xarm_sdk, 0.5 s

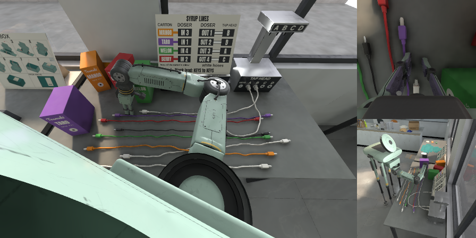R 482 439 25, -8 20 -98, 93 37 0, 25. Base. Head 24 57. Camera 220 29 550, 50 22 -84, 41 -91 0
arm.set_servo_cartesian([481.7, 438.6, 24.9, 179.9, -12.3, 111.9])
arm.set_gripper_position(178)
base.move(0.0, 0.0, 0.0)
head.move(24.0, 56.9)

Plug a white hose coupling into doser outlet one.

arm.set_servo_cartesian([502.9, 384.7, 22.9, 179.9, -12.3, 112.0])
head.move(24.1, 56.8)
